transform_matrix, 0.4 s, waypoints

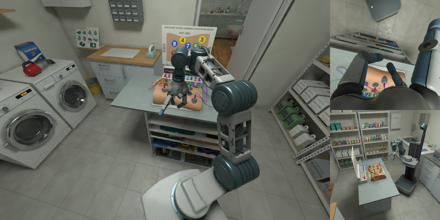R 456 -118 1105, 0 0 -100, 91 41 0, 19, tips 0 -19 157, 124 0 138, 0 19 158, -125 0 138. Base. Camera 13 132 1566, 65 -27 -71, -38 -93 0
matrix: -0.410 0.912 0.001 0.456 0.912 0.410 -0.001 -0.118 -0.001 0.001 -1.000 1.105; gripper: 0.019; thumb: 0.000 -0.019 0.157; index: 0.124 0.000 0.138; middle: 0.000 0.019 0.158; ring: -0.125 0.000 0.138
base: 0.000 0.000 0.000

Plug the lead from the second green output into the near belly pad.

matrix: -0.410 0.912 -0.002 0.457 0.912 0.410 -0.001 -0.118 0.000 -0.002 -1.000 1.104; gripper: 0.018
base: -0.011 0.000 -0.068
